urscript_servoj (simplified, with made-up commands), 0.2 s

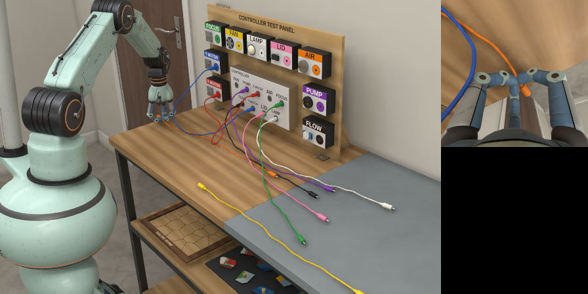R joints -34 53 75 -5 46 -76, 491 344 13, 1 1 -100, -39 92 0, 0, tips 0 0 131, 9 7 131, -9 5 131. Torso joints 290. Base. Camera -433 -1264 828, 53 72 -45, 79 -62 -7
servoj([-0.5888, 0.9281, 1.3118, -0.0903, 0.7956, -1.3239])
rq_move(255)
set_thumb([0.000, 0.000, 0.131])
set_index([0.009, 0.007, 0.131])
set_middle([-0.009, 0.005, 0.131])
set_torso([0.290])
set_base([0.000, 0.000, 0.0000])

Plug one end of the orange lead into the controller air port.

servoj([-0.6095, 0.8482, 1.4911, -0.0992, 0.7013, -1.2895])
rq_move(251)
set_thumb([0.000, 0.012, 0.121])
set_index([-0.006, -0.003, 0.118])
set_middle([0.007, -0.004, 0.118])
